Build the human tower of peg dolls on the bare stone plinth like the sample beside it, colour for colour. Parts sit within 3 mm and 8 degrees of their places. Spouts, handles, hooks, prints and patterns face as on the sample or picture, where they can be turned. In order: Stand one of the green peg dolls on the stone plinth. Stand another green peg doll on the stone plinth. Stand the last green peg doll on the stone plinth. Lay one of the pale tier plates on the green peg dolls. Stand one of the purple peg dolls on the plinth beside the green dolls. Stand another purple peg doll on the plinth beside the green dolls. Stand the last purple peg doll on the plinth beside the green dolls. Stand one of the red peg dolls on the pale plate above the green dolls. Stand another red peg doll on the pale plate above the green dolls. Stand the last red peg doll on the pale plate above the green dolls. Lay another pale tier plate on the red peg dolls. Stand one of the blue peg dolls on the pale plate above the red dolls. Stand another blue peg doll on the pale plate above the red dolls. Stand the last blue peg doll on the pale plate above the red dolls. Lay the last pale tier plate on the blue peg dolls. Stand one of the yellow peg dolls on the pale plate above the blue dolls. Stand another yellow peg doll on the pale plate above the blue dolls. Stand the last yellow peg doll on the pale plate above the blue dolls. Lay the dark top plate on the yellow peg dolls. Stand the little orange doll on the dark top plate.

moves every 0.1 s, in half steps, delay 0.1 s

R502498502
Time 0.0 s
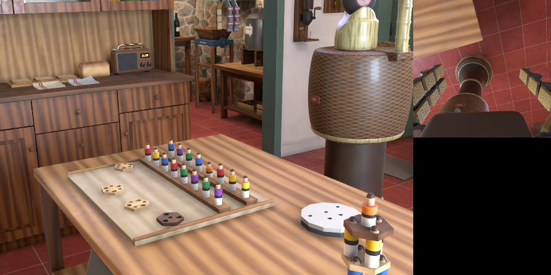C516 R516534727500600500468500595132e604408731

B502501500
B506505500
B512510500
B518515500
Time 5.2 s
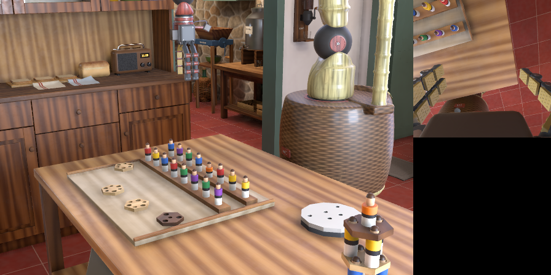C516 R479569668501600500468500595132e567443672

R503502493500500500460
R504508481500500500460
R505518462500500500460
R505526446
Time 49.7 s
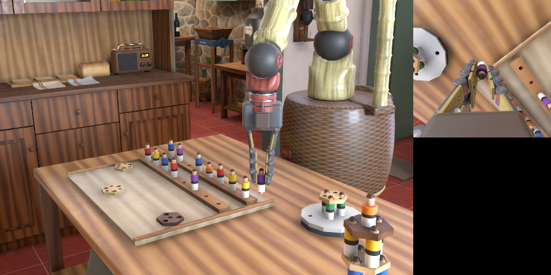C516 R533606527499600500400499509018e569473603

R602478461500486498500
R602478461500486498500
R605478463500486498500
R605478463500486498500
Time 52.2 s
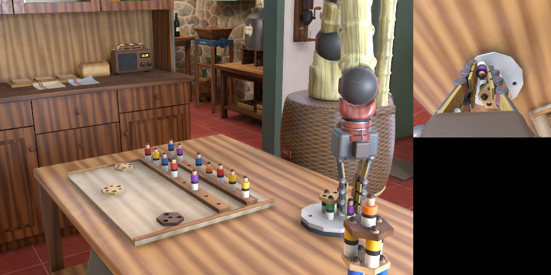C516 R579620509500600500401500489018e592481589

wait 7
R500496502500500500510
hold
hold
hold
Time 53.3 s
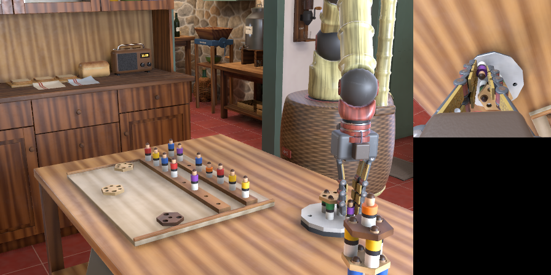C516 R579620509500600500401500489018e592482588

hold
hold
R503490504
R501480504
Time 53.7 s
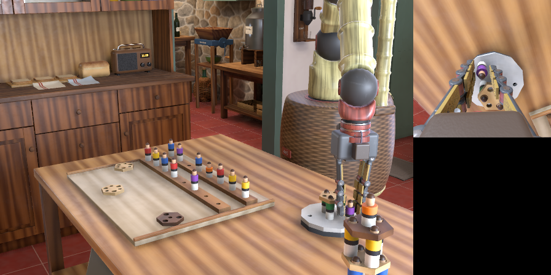C516 R579620509500600500401500489028e592482588

R501464504
R501446504
R493440507500500500506
R478446515
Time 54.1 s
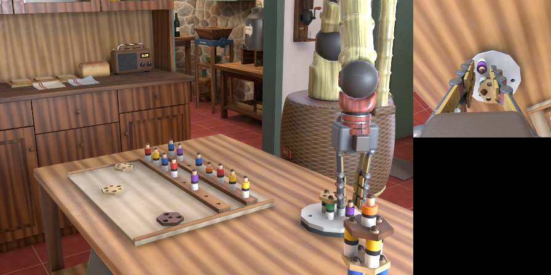C516 R579614510500600500401500489028e592478591

R457460529
R435470542
R418478551
R409484557500502500500
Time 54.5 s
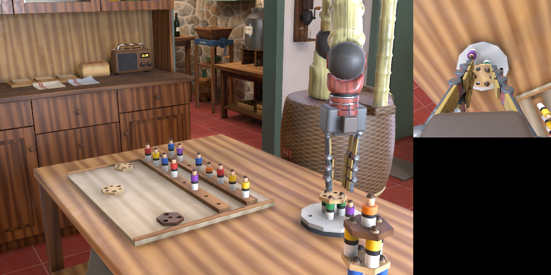C516 R571606514500600500401500489034e589472597

R408488559
R406492562
R406496560500502502500
R404498560
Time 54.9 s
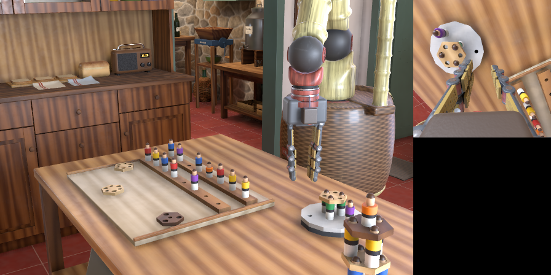C516 R552604526500600500401500490034e580468604

R404500560
R406500562500502502500
R406500562
R406498560502502502500
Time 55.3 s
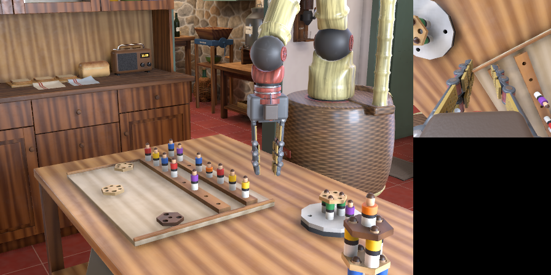C516 R532604538500600499400500491034e570467609

R406500560
R406500560500502500500
R406502562
R404502560500502502500
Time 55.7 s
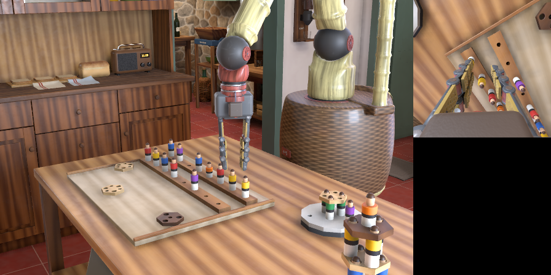C516 R512605550501600500400501492034e560468615

R411504556
R424504548500502502500
R444504538
R464504524
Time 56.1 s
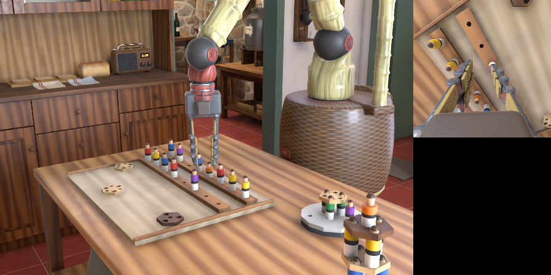C516 R493607561501600500400501494034e551471619

R482502514
hold
hold
hold
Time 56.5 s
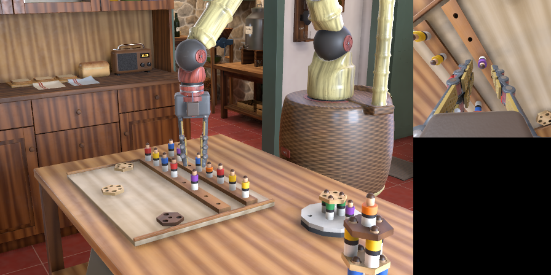C516 R488608564501600500400501494034e548472620

R501504504
R500512502
R500526502
R498536500
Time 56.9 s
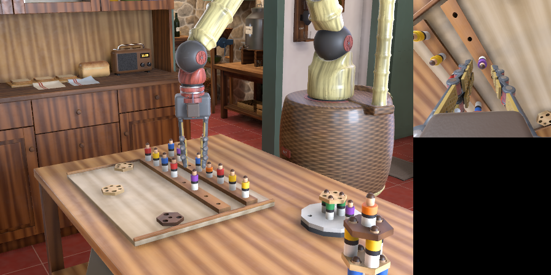C516 R488609564500600500400500494034e547473620

R500538502
R501532504500500500466
R503522504
R503514504
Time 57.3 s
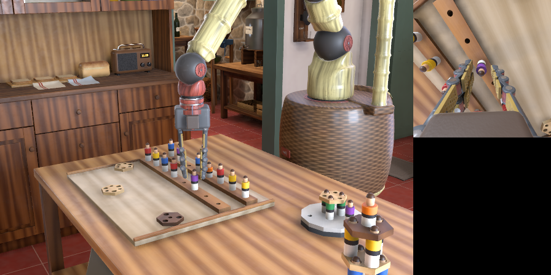C516 R488617564501600500400501494034e545478618

R503506504
hold
hold
hold
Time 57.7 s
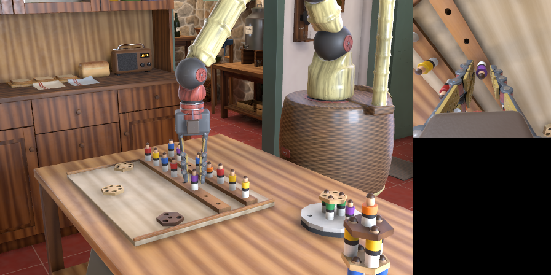C516 R488619564500600500400500494026e544479617

hold
hold
R500486502
R502474502
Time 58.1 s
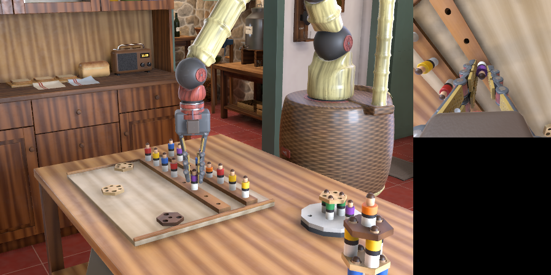C516 R488620564500600500400500494018e544479617

R506454501
R516442499
R533438491
R550444484
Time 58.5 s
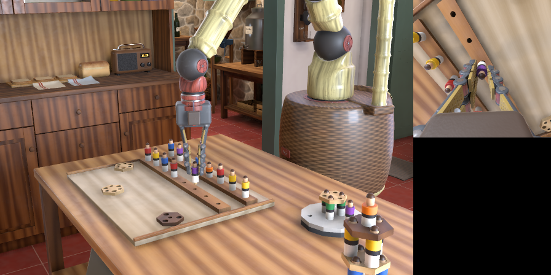C516 R489612564500600500400500494018e547474619

R567452478
R578460474500502500500
R592470471
R600476468
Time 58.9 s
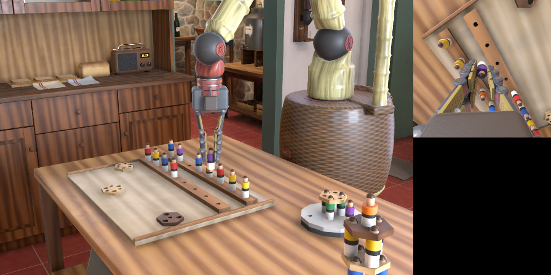C516 R502603559500600500400500494018e557467620

R605482465
R607488466500502498500
R607490466
R606492467
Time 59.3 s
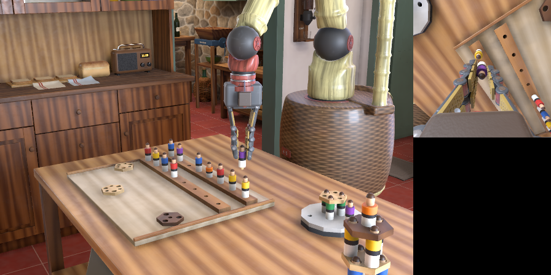C516 R523599552499600500400499495018e568462618

R605492465
R605494465500502498500
R607494466
R607494466
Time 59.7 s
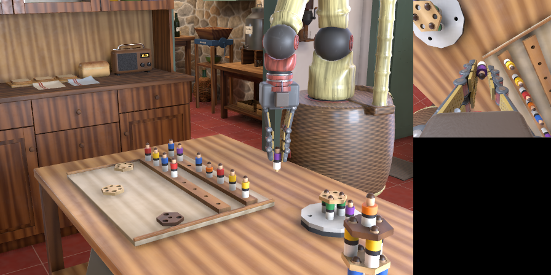C516 R544598544499600500400499496018e578460616

R606496467
R604496467498502498500
R592498469
R577500476
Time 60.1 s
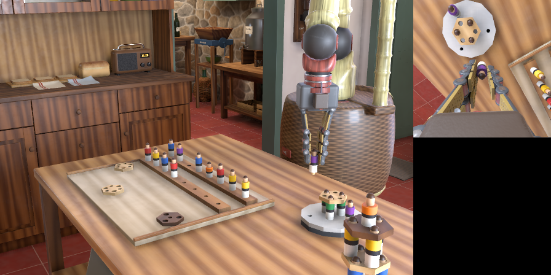C516 R566598537499600500400499497018e588459613

R552504485
R531504492
R514500497
hold
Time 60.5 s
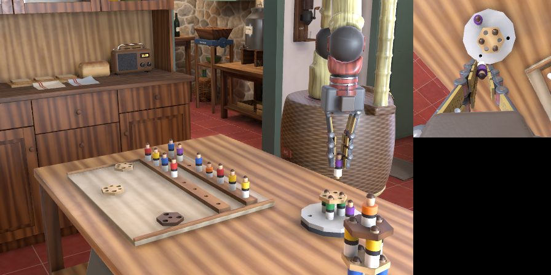C516 R578599533499600500400499497018e593460610

hold
hold
R501508504
R501520504
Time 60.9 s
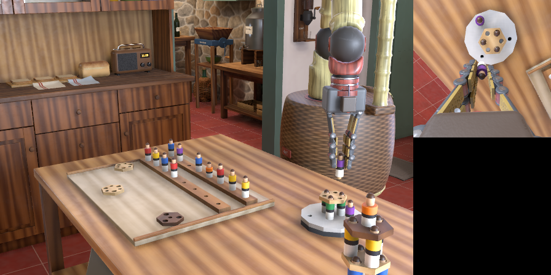C516 R578599533500600500400500497018e594460610

R501544504
R500560502500500502500
R501568504
R502558502
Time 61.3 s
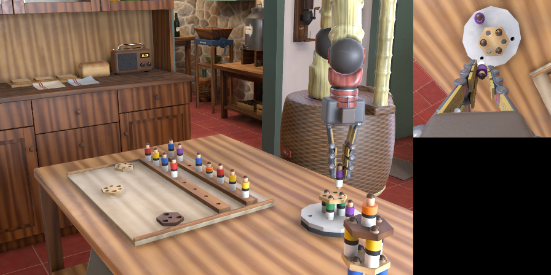C516 R578608533500600500400500497018e593465606

R503542504
R501524504
R501512504
R501510504
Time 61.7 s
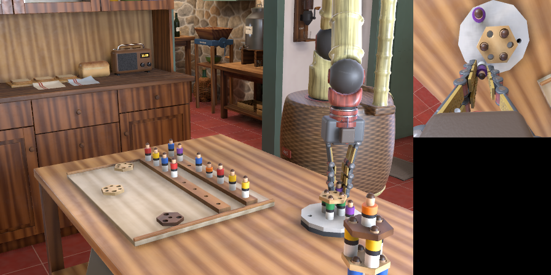C516 R578618533499600500400499497018e592470601

hold
hold
hold
R500496502500500500510
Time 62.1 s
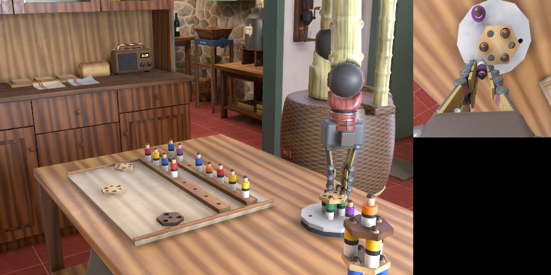C516 R578620533499600500400499497018e592471600

hold
hold
hold
hold
hold
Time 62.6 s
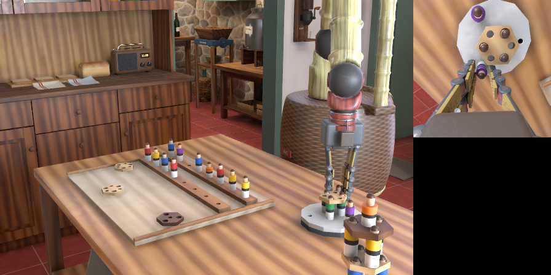C516 R578620533499600500400499497028e592471600

R502494502
R503486504
R501474504
R501456504
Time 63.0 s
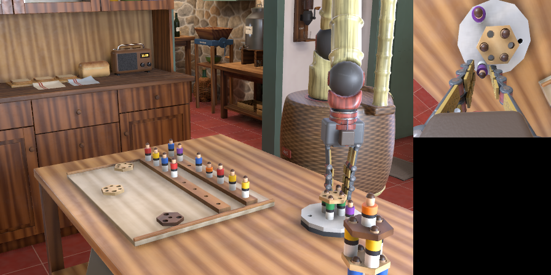C516 R578619533499600500400499497028e592471601

R499444504500500500506
R490442512
R475452525500502500500
R454464544500508500500
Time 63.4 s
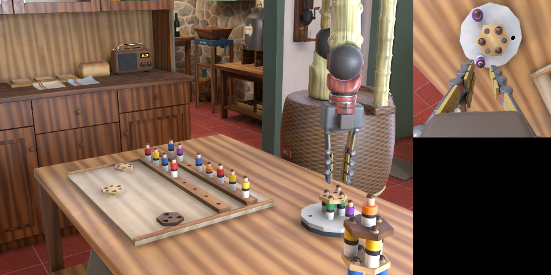C516 R577609534499600500400499497028e592465606

R436472560500512500500
R426480570500514500500
R421486575500516500500
R420492577502520500500
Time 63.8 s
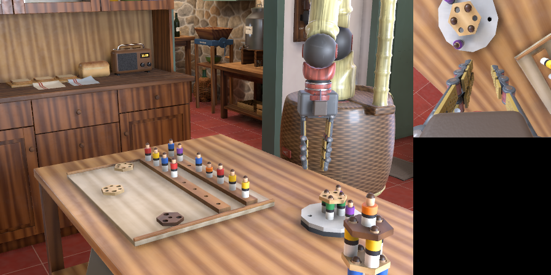C516 R563604546500600499400500506034e587459615

R420494577502520502500
R419498575500520502500
R418500578500522502500
R418500578502522502500
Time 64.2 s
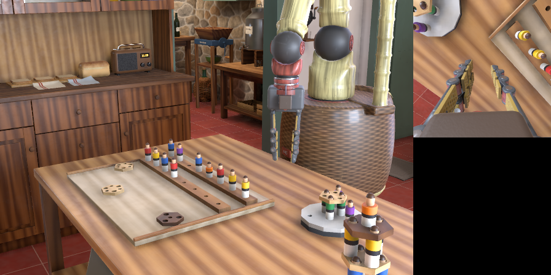C516 R546604561500600499402500520034e580456623

R418498578502522502500
R417498576500522502500
R420500577500524502500
R420500577502524502500
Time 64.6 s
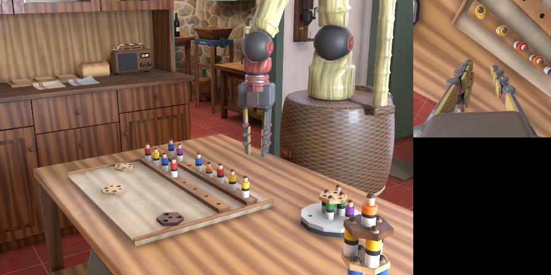C516 R529604577500600499407500535034e573455630

R418500578502524502500
R415498576500522502500
R417500576500522502500
R418500578500522502500
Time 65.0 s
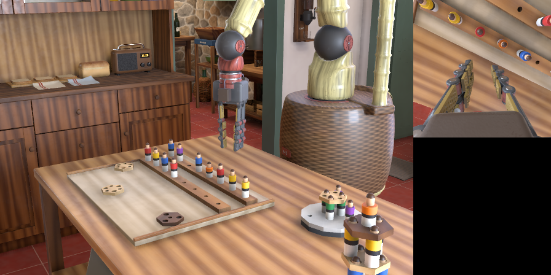C516 R512605592500600499414501550034e565456637

R418500578502522502500
R417498576502520502500
R417500576502520502500
R417502576500518502500
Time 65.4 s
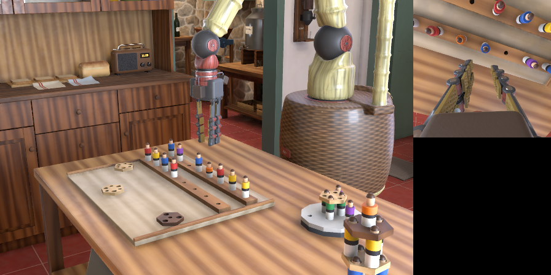C516 R495605608501600500422501563034e556458643

R419504575500516502500
R428504567500514502500
R440504557502512502500
R459504539
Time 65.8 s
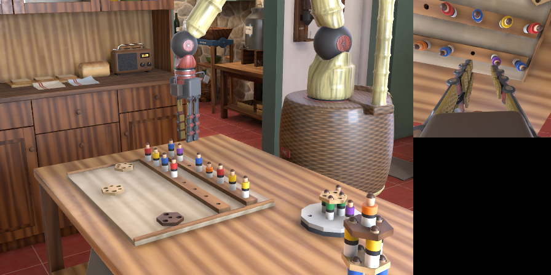C516 R479607622501600499430501571034e547461650

R476506523
R490502510
hold
hold
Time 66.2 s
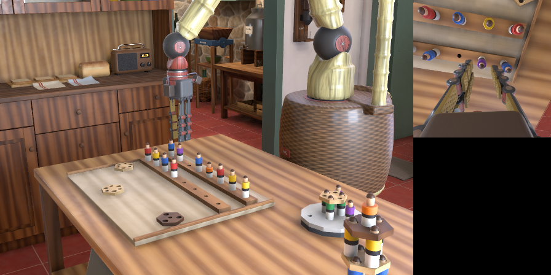C516 R474608626500600500431500572034e543463652

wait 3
R502498502
hold
R502498502
hold
hold
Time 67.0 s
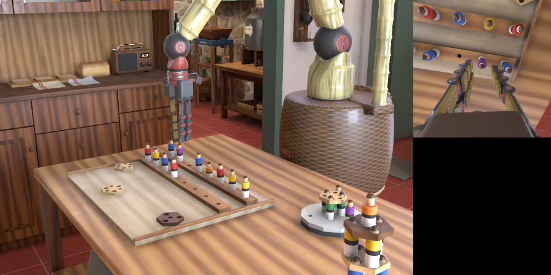C516 R475608626500600500431500572034e543463651

R500504502
R500512502
R501528504
R501536504
R501538504
